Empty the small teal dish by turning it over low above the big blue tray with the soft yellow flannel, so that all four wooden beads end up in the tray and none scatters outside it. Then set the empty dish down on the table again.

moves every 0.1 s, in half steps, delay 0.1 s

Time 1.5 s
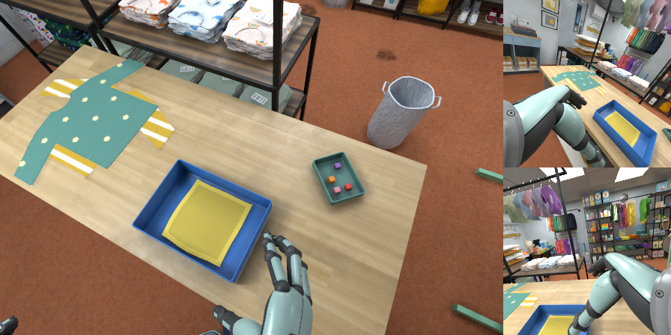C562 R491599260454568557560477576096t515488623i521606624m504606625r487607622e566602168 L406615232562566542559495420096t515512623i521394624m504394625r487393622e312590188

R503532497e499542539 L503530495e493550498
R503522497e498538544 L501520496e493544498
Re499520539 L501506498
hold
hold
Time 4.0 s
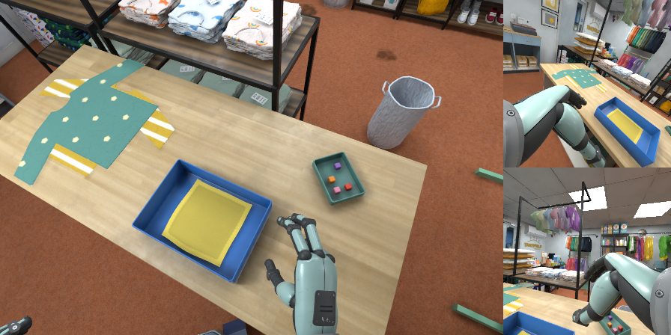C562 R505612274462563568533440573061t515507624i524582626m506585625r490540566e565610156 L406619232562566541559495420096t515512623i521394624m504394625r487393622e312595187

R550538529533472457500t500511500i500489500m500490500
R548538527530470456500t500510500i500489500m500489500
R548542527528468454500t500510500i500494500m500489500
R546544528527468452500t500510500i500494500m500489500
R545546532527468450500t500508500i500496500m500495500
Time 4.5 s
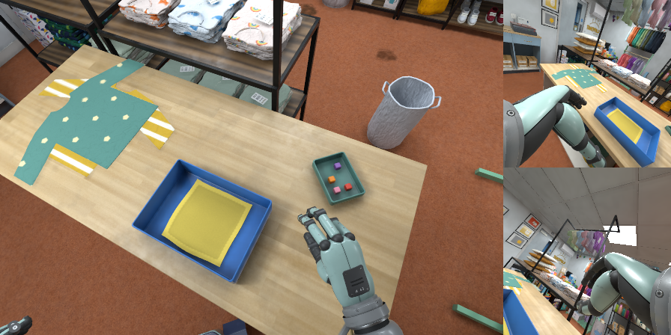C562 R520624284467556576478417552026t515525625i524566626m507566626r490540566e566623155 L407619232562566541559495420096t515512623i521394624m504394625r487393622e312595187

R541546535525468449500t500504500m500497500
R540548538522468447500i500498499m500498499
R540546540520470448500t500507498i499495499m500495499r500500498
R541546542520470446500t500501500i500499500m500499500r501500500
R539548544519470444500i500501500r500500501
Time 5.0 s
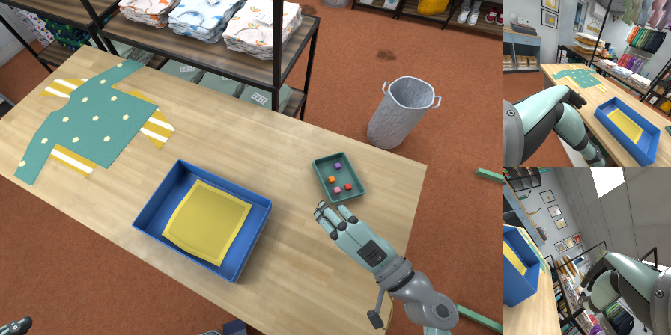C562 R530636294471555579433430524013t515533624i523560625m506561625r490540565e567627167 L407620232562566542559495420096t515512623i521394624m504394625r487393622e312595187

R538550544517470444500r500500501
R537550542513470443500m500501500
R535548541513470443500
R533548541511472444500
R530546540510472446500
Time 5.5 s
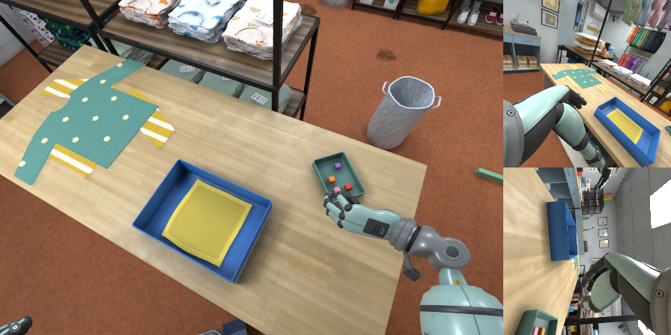C562 R540650306477556579404474491017t515531624i524562625m507563625r490540566e565626189 L407620232562566542559495420096t515512623i521394624m504394625r487393622e312595187

R527542535507474451500
R518532524505480462500
R510520514502488473500
R505506505501494485500
hold
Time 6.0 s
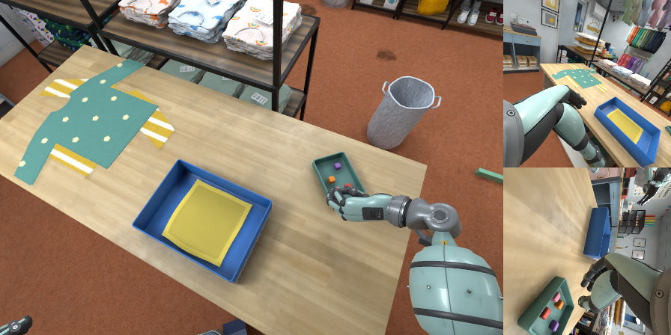C562 R546659314483560578405510471017t515531625i524562625m507563625r490540566e558626206 L406620232562566542559495420096t515512623i521394624m504394625r487393622e312595187

hold
hold
hold
hold
R499498494
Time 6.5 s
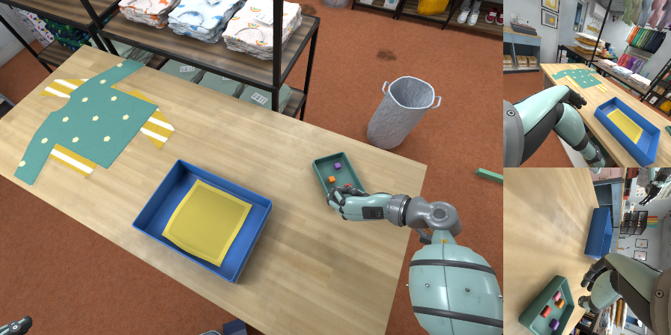C562 R546659314483560578405510471017t515531625i524562625m507563625r490540566e558626206 L407620232562566541559495420096t515512623i521394624m504394625r487393622e312595187

hold
hold
hold
R487514513
R475530531
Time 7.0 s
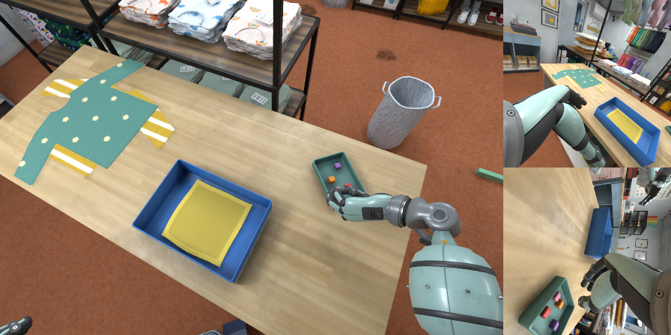C562 R546659314483560578405510471017t515531625i524562625m507563625r490540566e559626206 L407620232562566541559495420096t515512623i521394624m504394625r487393622e312595187

R472542538502502500500
R479544532
R487540524e468512553
R492534516e468508547
R494528510
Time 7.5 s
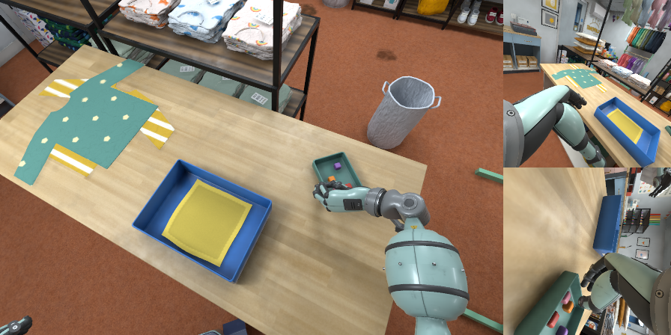C562 R540671323484559579405511472017t515531625i524562625m507563625r490540566e554628214 L407619232562566542559495420096t515512623i521394624m504394625r487393622e312595187

R495526505500500500500
R497522505
R499518502
R498510499
Ri501502501
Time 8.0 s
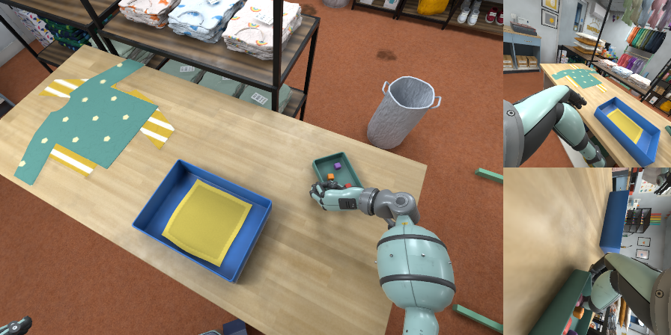C562 R539676325483559579404510472017t515530625i523561624m507563625r490540566e551630218 L406619231562566542559495420096t515512623i521394624m504394625r487393622e312595187

hold
Rt501501500
Ri501504502
Rt501503499i501502501m500499500
Rt501506500i501498501m500495500
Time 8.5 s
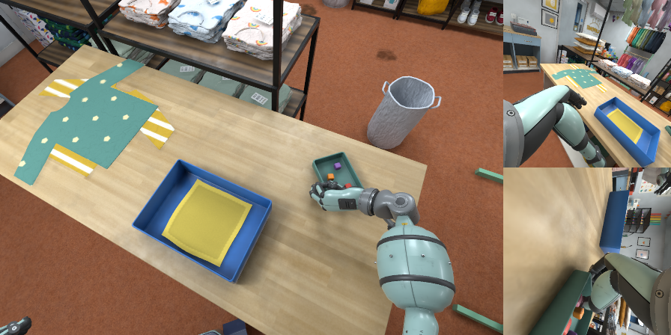C562 R539676325483559579404510472016t515531624i523560625m507562625r490540566e551630218 L406619231562566542559495420096t515512623i521394624m504394625r487393622e312595187

Rt500505500i501497500
Rt500504500i501496500m500495500
Rt501505500i500496500m500495500
Rt501505500i500501500m500495500
Rt502505500m500495500
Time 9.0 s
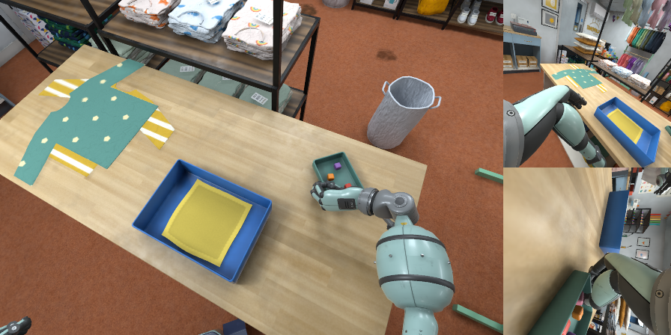C562 R539676325483559579405510472004t514537624i523556625m507555625r490540566e551630218 L406619231562566542559495420096t515512623i521394624m504394625r487393622e312595187

Rt502505500m500499500
Rt504514495i499493498m499493496r500500498
Rt506528486i498485495m498486491r500500497
Rt508538477i497480491m498480487r500500497
Rr500500497
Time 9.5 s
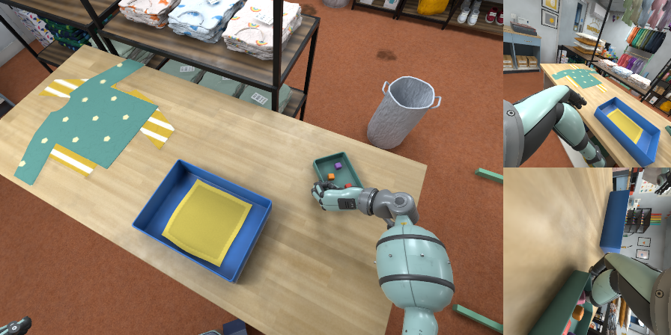C562 R539676325483559579405511472000t512541624i521555624m503554625r490540564e551630218 L406619232562566542559495420096t515512623i521394624m504394625r487393622e312595187

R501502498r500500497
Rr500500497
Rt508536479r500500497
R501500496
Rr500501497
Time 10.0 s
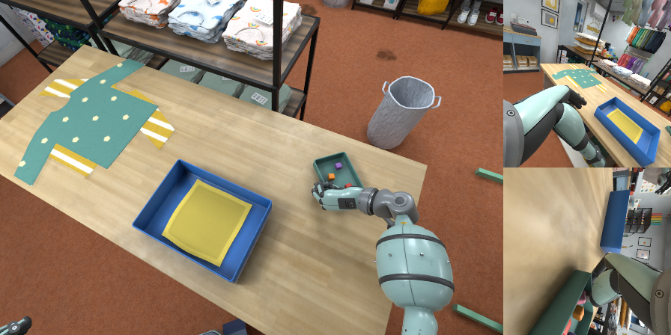C562 R539676326484559579405511472000t512542623i517555624m505554625r490540559e551630218 L406619232562566542559495420096t515512623i521394624m504394625r487393622e312595187

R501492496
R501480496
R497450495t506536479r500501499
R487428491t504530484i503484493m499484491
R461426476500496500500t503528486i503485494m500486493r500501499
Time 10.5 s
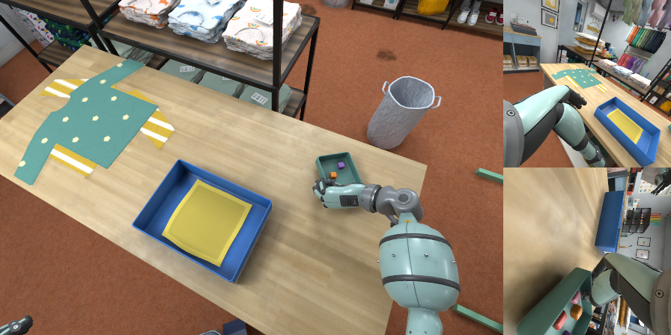C562 R539670325484560579405511472000t515541624i517555624m506553624r490542556e552629217 L407620232562566541559495420096t515512623i521394624m504394625r487393622e312595187

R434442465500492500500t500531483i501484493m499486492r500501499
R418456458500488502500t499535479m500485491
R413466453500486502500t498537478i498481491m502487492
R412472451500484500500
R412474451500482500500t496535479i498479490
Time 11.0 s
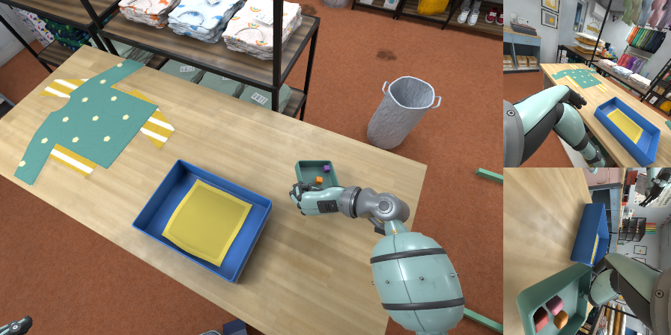C562 R517656314475560576408510462000t519542624i523556625m505550624r490543555e558625207 L407620232562566541559495420096t515512623i521394624m504394625r487393622e312595187

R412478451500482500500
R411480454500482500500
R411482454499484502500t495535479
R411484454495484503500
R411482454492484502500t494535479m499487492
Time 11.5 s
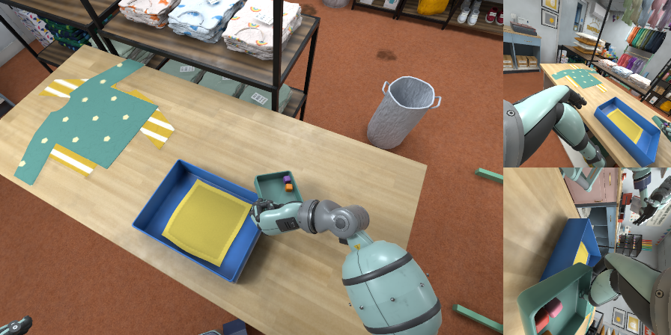C562 R492652302463561570415509448000t519542623i521557625m505550624r490543555e558625206 L407620232562566541559495420096t515512623i521394624m504394625r487393622e312595187

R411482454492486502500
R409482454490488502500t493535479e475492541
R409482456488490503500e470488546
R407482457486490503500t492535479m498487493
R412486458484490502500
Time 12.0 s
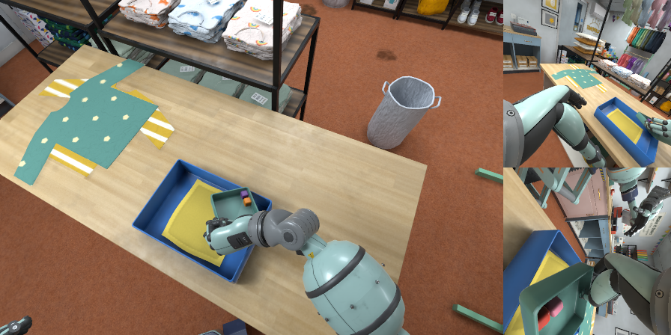C562 R469648291456566561421502439000t519542624i521557625m507551624r490543555e556623211 L407620232562566541559495420096t515512623i521394624m504394625r487393622e312595187

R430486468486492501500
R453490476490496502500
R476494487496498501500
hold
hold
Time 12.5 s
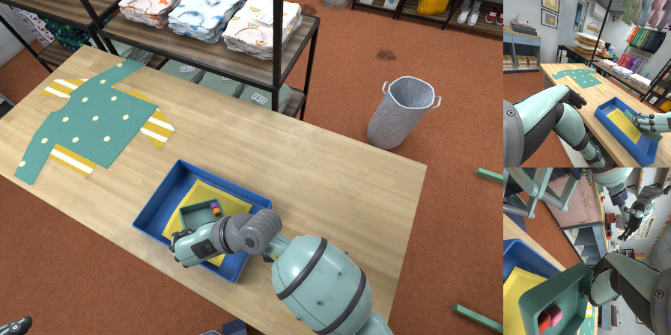C562 R455646285452571552424496436000t518542623i521557625m506551624r490543555e551622218 L407620232562566541559495420096t515512623i521394624m504394625r487393622e312595187

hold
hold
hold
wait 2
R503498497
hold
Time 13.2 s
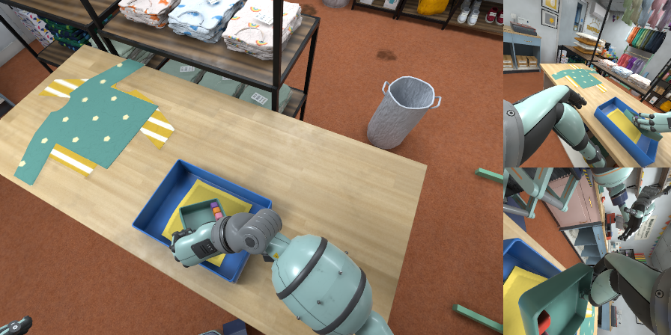C562 R455646285452571552424496436000t518542623i521557625m506551624r490543555e551622218 L407620232562566541559495420096t515512623i521394624m504394625r487393622e312595187

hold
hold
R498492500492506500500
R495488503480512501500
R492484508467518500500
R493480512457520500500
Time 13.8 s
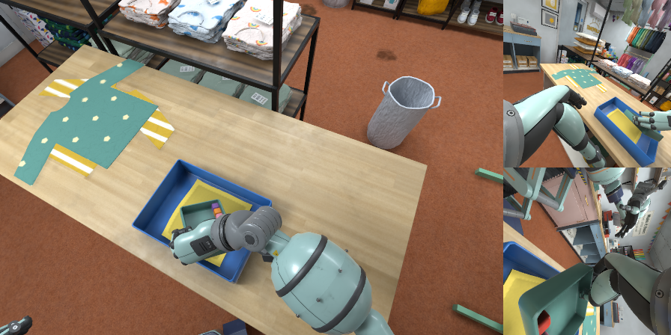C562 R454645285455576547420489441000t518542623i521557625m506551624r490543555e549621221 L407620232562566542559495420096t515512623i521394624m504394625r487393622e312595187

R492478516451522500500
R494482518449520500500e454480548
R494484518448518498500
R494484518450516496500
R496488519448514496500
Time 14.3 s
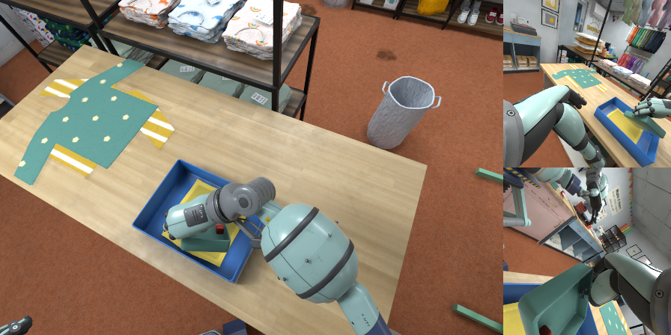C562 R453641289462591518411470465000t518542623i521557625m506551624r490543555e542617228 L407620232562566542559495420096t515512623i521394624m504394625r487393622e312595187

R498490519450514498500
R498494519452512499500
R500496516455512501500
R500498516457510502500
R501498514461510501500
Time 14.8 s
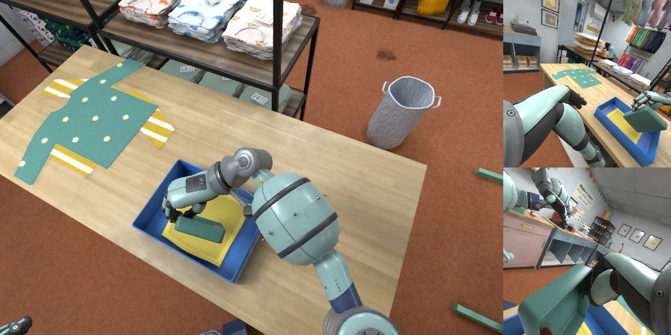C562 R452639294463591479408461493000t517542623i521556625m506551624r490543555e532616237 L406620232562566542559495420096t515512623i521394624m504394625r487393622e312595187

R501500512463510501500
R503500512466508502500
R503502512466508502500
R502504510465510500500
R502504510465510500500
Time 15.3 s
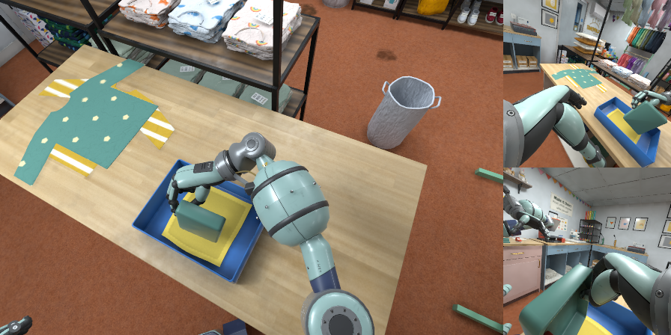C562 R452639297459578452409461515000t517542623i521556625m506552625r490543555e524618242 L407620232562566542559495420096t515512623i521394624m504394625r487393622e312595187

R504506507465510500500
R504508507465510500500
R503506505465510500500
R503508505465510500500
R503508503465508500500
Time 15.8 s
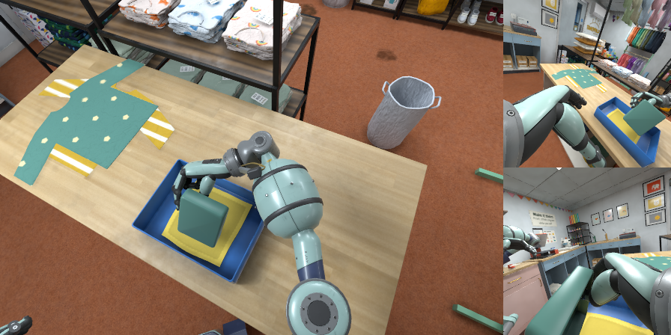C562 R453641301452556432412471537000t516542623i521555625m506553625r490543555e517623246 L407620232562566541559495420096t515512623i521394624m504394625r487393622e312595187

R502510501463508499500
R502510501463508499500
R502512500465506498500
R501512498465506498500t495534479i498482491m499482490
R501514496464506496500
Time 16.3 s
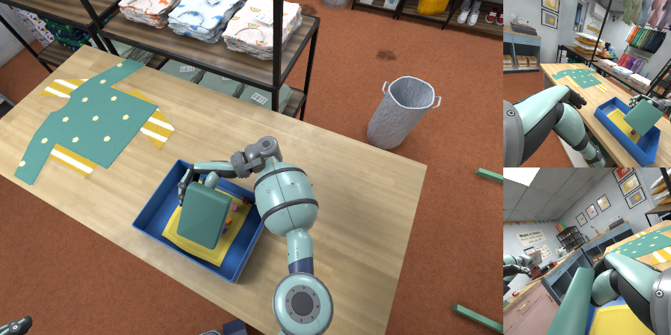C562 R454643303448530420415487551000t514542623i522554625m506555626r490543555e513628248 L407620232562566541559495420096t515512623i521394624m504394625r487393622e312595187

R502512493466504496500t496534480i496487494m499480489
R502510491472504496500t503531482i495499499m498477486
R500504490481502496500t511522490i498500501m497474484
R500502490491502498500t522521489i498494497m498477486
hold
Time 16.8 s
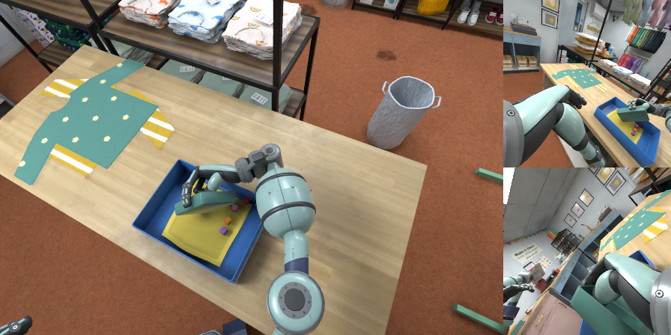C562 R454645304446511417417503555000t497556615i521546621m508555626r490543555e511631249 L407620232562566541559495420096t515512623i521394624m504394625r487393622e312595187

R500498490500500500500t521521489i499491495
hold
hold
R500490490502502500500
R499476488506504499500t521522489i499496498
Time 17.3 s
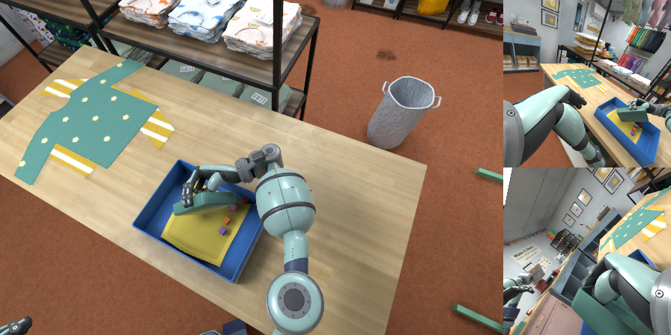C562 R454645304445511417417503555000t498556615i521541619m507555626r490543555e511631249 L406620232562566541559495420096t515512623i521394624m504394625r487393622e312595187

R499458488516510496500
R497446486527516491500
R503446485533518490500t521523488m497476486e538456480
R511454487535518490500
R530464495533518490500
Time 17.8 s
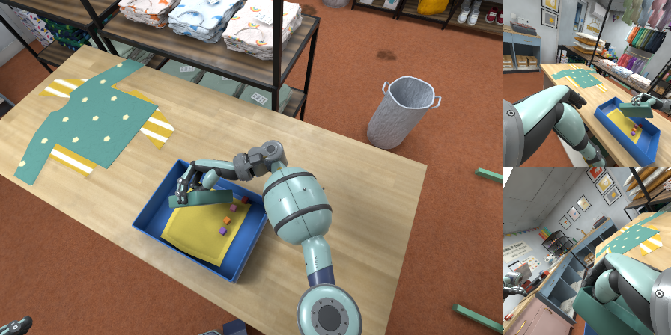C562 R454635302437531428424496565000t498556616i521540619m507556627r490543555e528620240 L407619232562566541559495420096t515512623i521394624m504394625r487393622e312595187

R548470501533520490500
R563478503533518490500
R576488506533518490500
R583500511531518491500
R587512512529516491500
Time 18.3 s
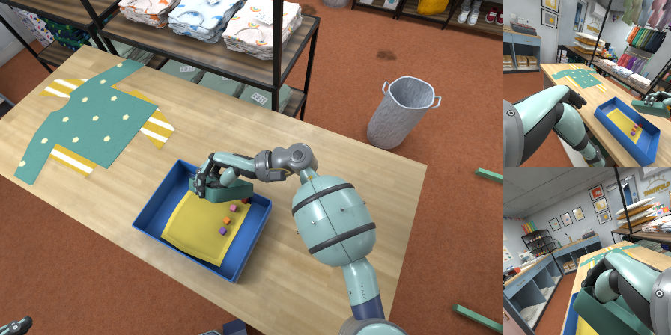C562 R467630304431554451434482573000t498557616i521540619m507556627r490543555e539617231 L407620232562566541559495420096t515512623i521394624m504394625r487393622e312595187

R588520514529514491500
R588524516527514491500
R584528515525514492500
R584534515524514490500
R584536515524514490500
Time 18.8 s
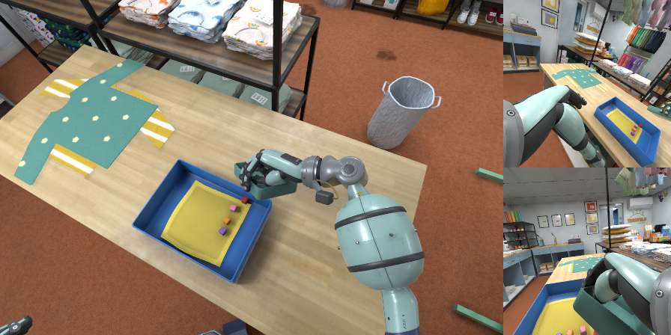C562 R493638311431570480444467576000t498557616i521540619m507556627r490543555e549621221 L406620232562566541559495420096t515512623i521394624m504394625r487393622e312595187

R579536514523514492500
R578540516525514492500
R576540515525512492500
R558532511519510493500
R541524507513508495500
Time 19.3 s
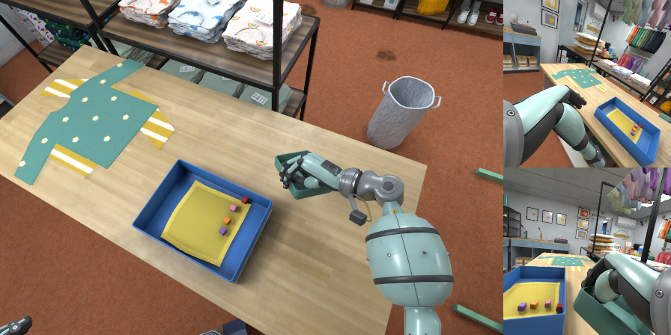C562 R512648316435576503449455573000t498557616i521540619m507556627r490543555e552624217 L407620232562566541559495420096t515512623i521394624m504394625r487393622e312595187

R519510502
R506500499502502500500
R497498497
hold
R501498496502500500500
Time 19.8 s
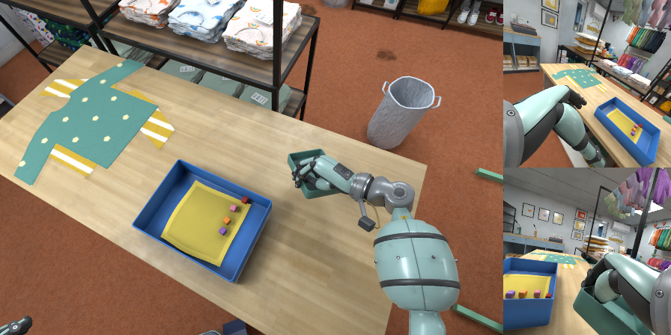C562 R518652318437577510451452573000t498557616i521540619m507556627r490543555e553626216 L407620232562566541559495420096t515512623i521394624m504394625r487393622e312595187

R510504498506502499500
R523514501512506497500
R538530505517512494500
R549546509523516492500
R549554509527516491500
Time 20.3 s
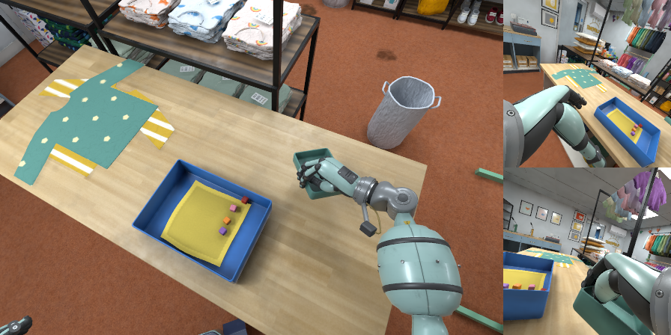C562 R523656320440578519453447571000t498556616i521540619m507556627r490543555e554627214 L406620232562566541559495420096t515512623i521394624m504394625r487393622e312595187

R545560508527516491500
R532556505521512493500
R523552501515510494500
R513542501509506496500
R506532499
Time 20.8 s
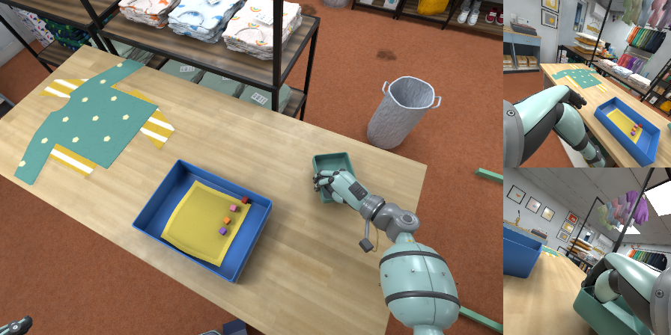C562 R534672323449575542458435564000t498556616i521540619m507556627r490543555e555632211 L407620232562566541559495420096t515512623i521394624m504394625r487393622e312595187

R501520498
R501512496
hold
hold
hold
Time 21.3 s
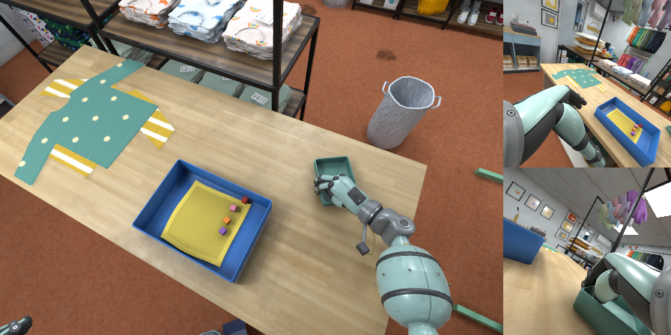C562 R535677323450575543458435564000t498557616i521540619m507556627r490543555e555633212 L407620232562566541559495420096t515512623i521394624m504394625r487393622e312595187

hold
hold
R499498496
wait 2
Rt517519490i499500500m497478487r500500501
R498498499t515501501i502510504m498494495r500499505
R498498500t512476507i504524506m499511499r500498508
R501496504t515469509i502524505m499516499r500500507
R503496505t515465507i501521502m499515498r500499505
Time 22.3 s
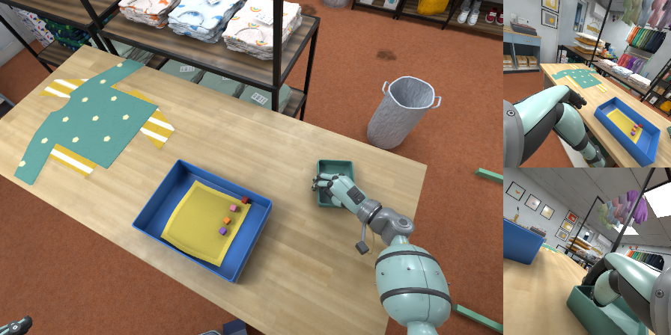C562 R534676324449575543458435564008t507541621i524561625m507566626r490541563e554633213 L407620232562566541559495420096t515512623i521394624m504394625r487393622e312595187

R503498503t512470503m499510498r500499503e479504532
R501500504t510472502i500506500m500503499
R501500506t507473502m500499501
R501504506t504476501
R501504504t501478501m500498500
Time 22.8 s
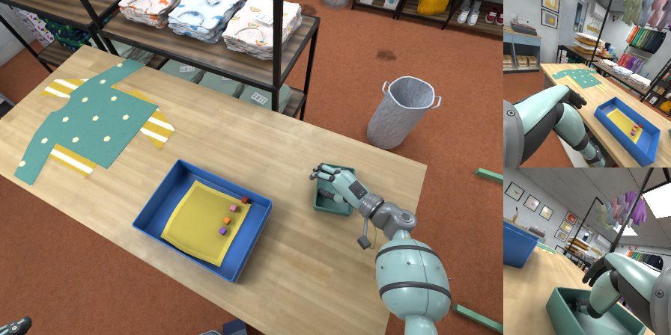C562 R535673327449574543458435563034t520524622i524572625m506574625r490540566e553633215 L406620232562566542559495420096t515512623i521394624m504394625r487393622e312595187

R500502502t499480502
R502502501t497482502
R502504500
Rt493486501
Rt492488500
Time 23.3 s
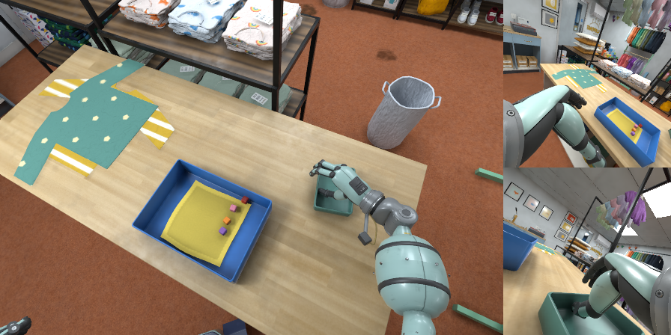C562 R535672328449575543458435564041t522516624i524572625m506572625r490540566e552633217 L406619231562566542559495420096t515512623i521394624m504394625r487393622e312595187

Rt491489500
R503510497t490490500
Rt490491500
Rt490491500
Rt491492500
Rt493492500
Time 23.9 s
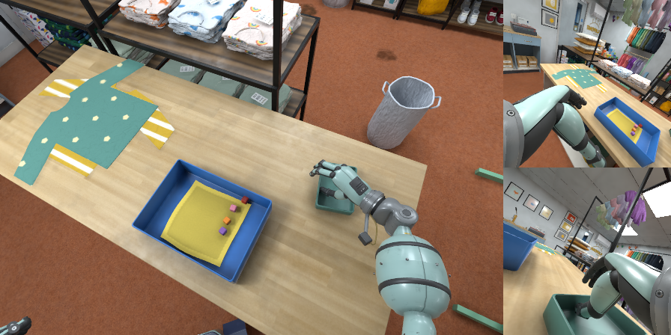C562 R535672328449575543458435564040t516517624i524572625m506572625r490540566e552633217 L406619231562566542559495420096t515512623i521394624m504394625r487393622e312595187

R501508498t494493500
R501498498
R501482496t495494501
R502456491
R504430483t502499500i500504500m500504500
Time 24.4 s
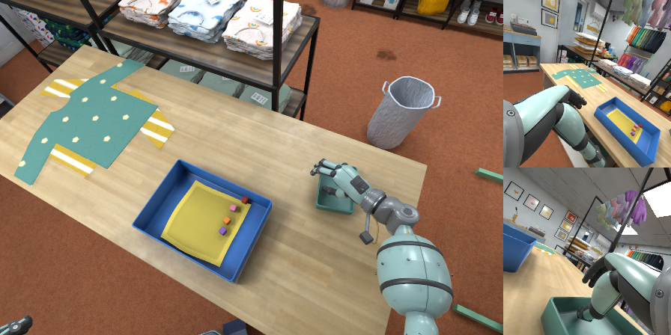C562 R536670328450575543458436564045t509513625i524572625m506572625r490540566e552632216 L407620232562566541559495420096t515512623i521394624m504394625r487393622e312595187

R507416469t505500499i500508500m500508500
R511414460t505497499i500510500m500510500
R516420449i500508500m500508500
R518432440
R518446440t501499500
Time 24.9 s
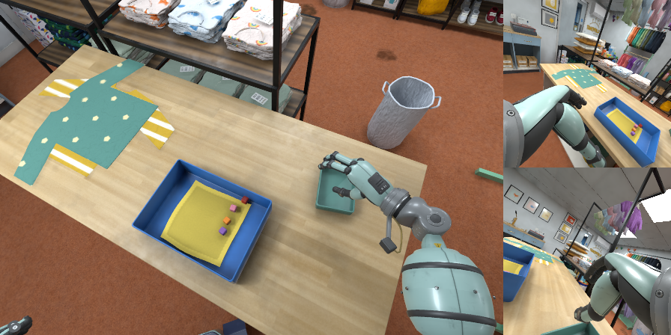C562 R539648318450575543458435564058t514510624i524583625m506583625r490540566e559626205 L407620232562566541559495420096t515512623i521394624m504394625r487393622e312595187

R514462449
R507482471
R502494489
hold
hold
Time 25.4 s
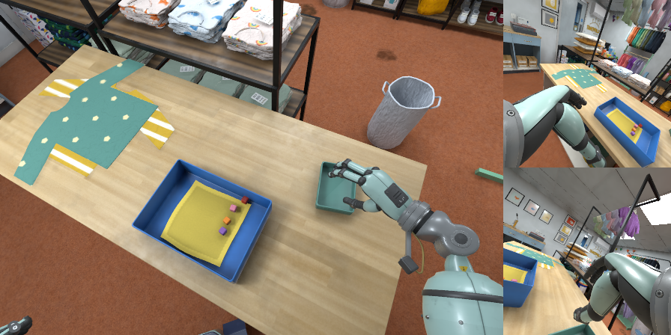C562 R541642310450575543458435564060t515509624i524584625m506584625r490540566e563626195 L407620232562566541559495420096t515512623i521394624m504394625r487393622e312595187

hold
hold
hold
hold
hold
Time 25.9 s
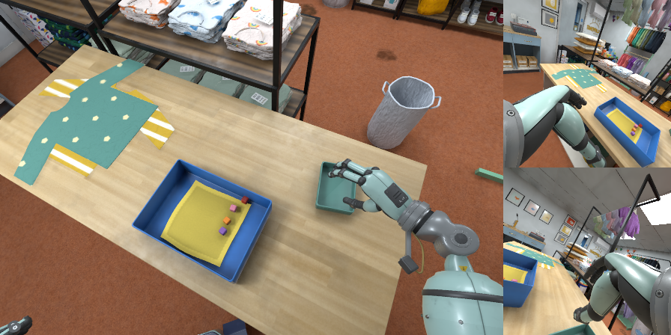C562 R541642310450575543458435564060t515509624i524584625m506584625r490540566e563626195 L407620232562566541559495420096t515512623i521394624m504394625r487393622e312595187

hold
hold
